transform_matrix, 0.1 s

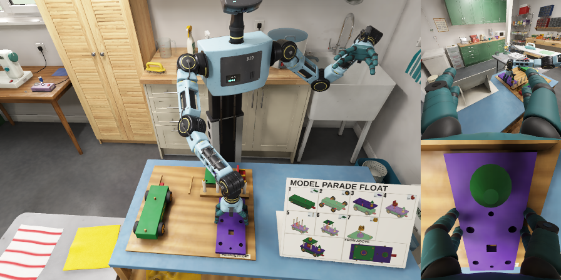R 587 -218 24, 0 0 -100, 38 92 0, 104, tips 19 -59 132, 19 61 131, -19 61 132, -19 -59 132. L 402 339 501, 60 -79 -16, -80 -59 -7, 112, tips 19 66 131, 19 -66 131, -19 -66 131, -19 66 131. Base. Camera 1114 -427 945, -72 19 -66, 29 95 -4
right matrix: -0.924 0.381 0.002 0.587 0.381 0.924 0.002 -0.218 -0.001 0.003 -1.000 0.024; gripper: 0.104; thumb: 0.019 -0.059 0.132; index: 0.019 0.061 0.131; middle: -0.019 0.061 0.132; ring: -0.019 -0.059 0.132
left matrix: 0.044 -0.802 0.595 0.402 -0.173 -0.593 -0.787 0.339 0.984 -0.068 -0.164 0.501; gripper: 0.112; thumb: 0.019 0.066 0.131; index: 0.019 -0.066 0.131; middle: -0.019 -0.066 0.131; ring: -0.019 0.066 0.131
base: 0.000 0.000 0.000

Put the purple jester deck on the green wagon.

right matrix: -0.924 0.382 0.000 0.587 0.382 0.924 0.001 -0.218 0.000 0.001 -1.000 0.041; gripper: 0.089; thumb: 0.019 -0.027 0.133; index: 0.019 0.008 0.129; middle: -0.019 0.009 0.129; ring: -0.019 -0.008 0.130
left matrix: 0.044 -0.803 0.595 0.402 -0.173 -0.593 -0.787 0.339 0.984 -0.068 -0.165 0.500
